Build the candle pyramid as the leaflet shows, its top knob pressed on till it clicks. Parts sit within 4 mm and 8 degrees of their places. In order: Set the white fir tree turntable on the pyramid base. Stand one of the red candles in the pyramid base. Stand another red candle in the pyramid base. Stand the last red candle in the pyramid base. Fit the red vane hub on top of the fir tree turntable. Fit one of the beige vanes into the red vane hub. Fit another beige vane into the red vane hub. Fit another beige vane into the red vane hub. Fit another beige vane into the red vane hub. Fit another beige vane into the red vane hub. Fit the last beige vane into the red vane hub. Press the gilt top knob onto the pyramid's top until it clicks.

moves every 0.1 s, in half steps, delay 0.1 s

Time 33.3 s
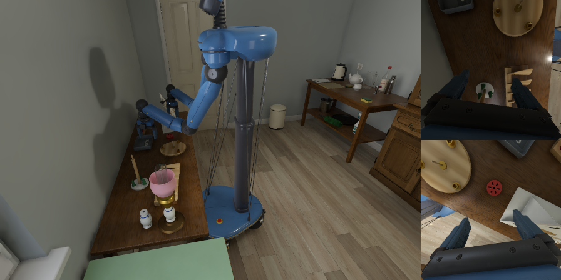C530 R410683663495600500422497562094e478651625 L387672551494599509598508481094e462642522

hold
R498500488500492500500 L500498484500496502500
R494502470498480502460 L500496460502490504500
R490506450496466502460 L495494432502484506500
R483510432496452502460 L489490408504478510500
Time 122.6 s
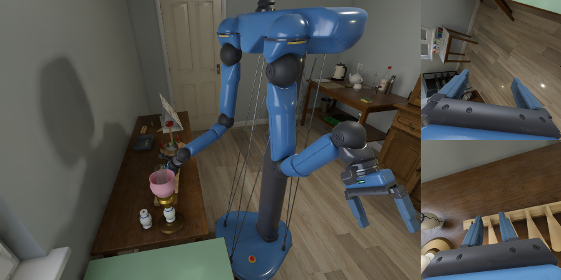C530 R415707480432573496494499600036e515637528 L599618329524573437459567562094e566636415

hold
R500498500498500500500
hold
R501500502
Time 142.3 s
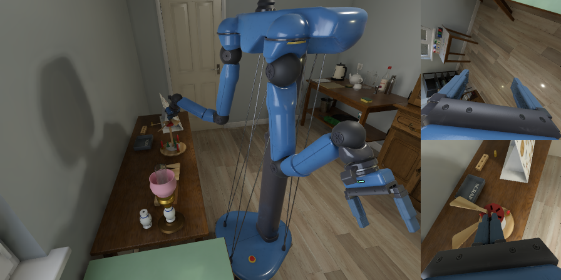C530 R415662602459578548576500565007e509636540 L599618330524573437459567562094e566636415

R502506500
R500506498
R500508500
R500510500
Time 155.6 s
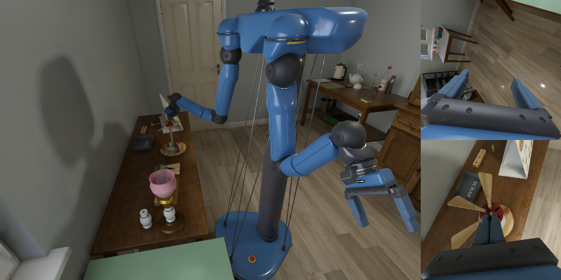C530 R415663603462581545577500564007e507636542 L599618330524573437459567562094e566636415

R500510498
R500510500
R500510500
R500510500
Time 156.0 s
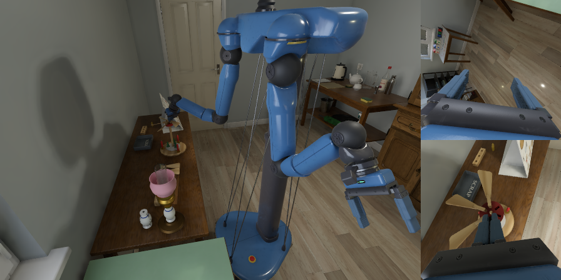C530 R415665602462581546577500564007e508636541 L599618329524573437459567562094e566636415

R500512500
R502514500
R502514500
R500510500
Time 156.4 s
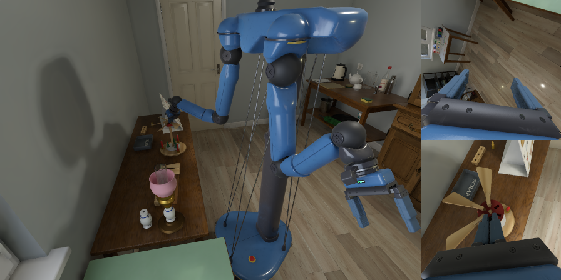C530 R416668602462581545577500564007e508636541 L599618329524573437459567562094e566636415

R500506500
R500502500
hold
hold
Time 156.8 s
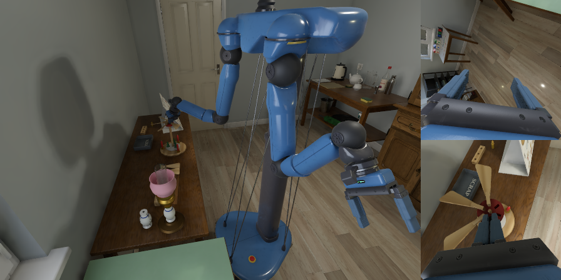C530 R416670602462581546577500564007e508636541 L599618329524573437459567562094e566635415

R498500500500508500500
R496500499500516500500
R496498499500522500500
R497498497500528500500
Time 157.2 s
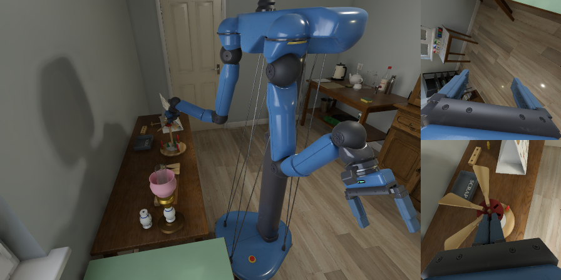C530 R415669602466581548582500557007e507636541 L599618329524573437459567562094e566636415

R495500497500532500500
R494500499500532500500
R494500499500532500500
R494498499500532500500
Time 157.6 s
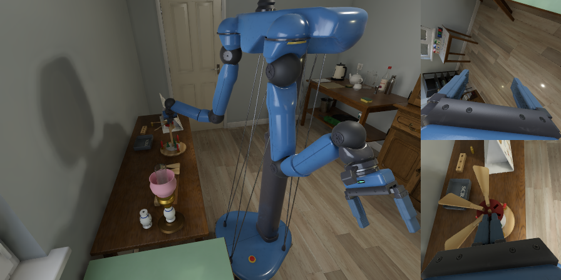C530 R414669602478581555593501536007e502635542 L599618329524573437459567562094e566636415

R497500497500532500500
R496500499500530500500
R496500499500522500500
R498500500500514500500
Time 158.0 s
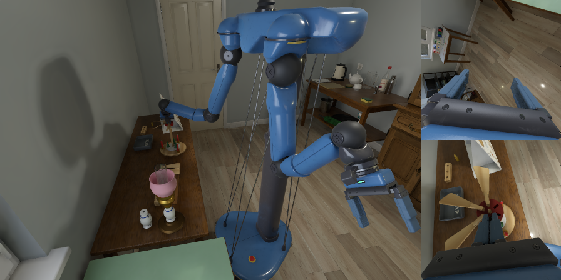C530 R413669601491580559599501514007e495632543 L599618329524573437459567562094e566636415

hold
R500500500500502500500
hold
hold
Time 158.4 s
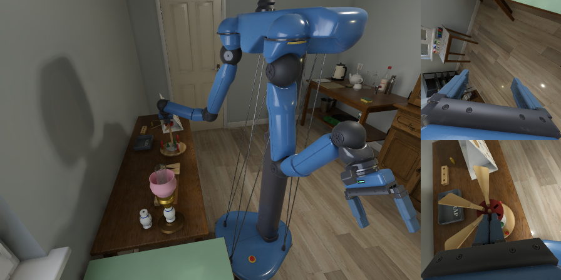C530 R413669601494580559600501509007e492632543 L599618329524573437459567562094e566636415

R500498500500500500510
R500500500500500500508
R500500500
hold
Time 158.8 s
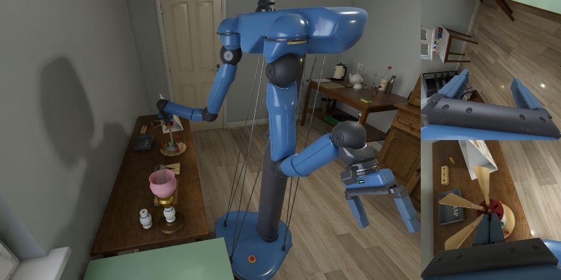C530 R413669601494580559600501509007e492632543 L599618329524573437459567562094e566636415

hold
hold
R500496500
R501480496
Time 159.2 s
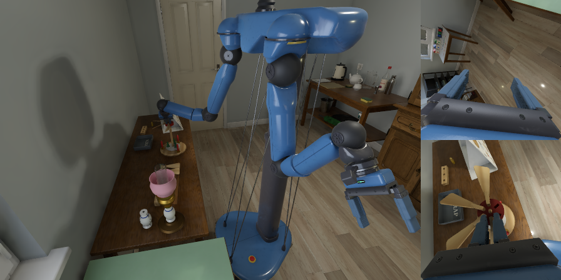C530 R413669601494580559600501509015e492632543 L599618329524573437459567562094e566636415

R502462486500498500521
R502458461500492500500
R502464435500484500500
R502480410500478500500
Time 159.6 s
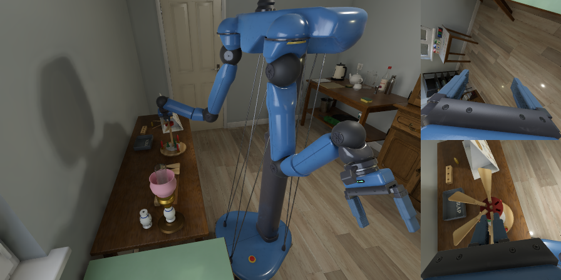C530 R413662595491580559599501513016e493632542 L599618330525573437459567562094e566635415

R501498397502474500500
R502512393502470500500
R502520393502468500500
R502526395501466502500
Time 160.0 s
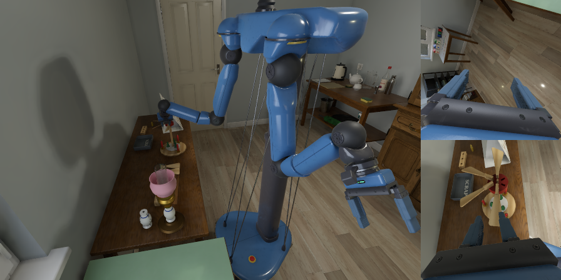C530 R414662573479579557594501534036e502635536 L599618329525573437459567562094e566636415

R502530395500464502500
R504534396500464500500
R504538396502464500500
R503542398501464502500
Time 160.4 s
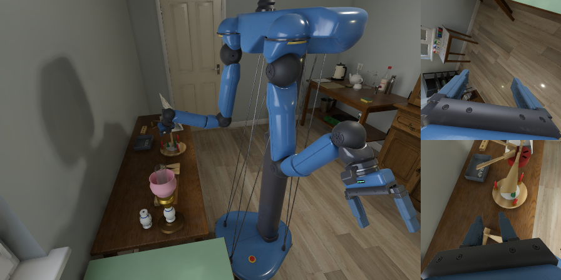C530 R414669550464578550582501557036e512637532 L599618330524573437459567562094e566636415

R503546398500464502500
R505548398500462500500
R507550401500462500500
R507550401500464502500
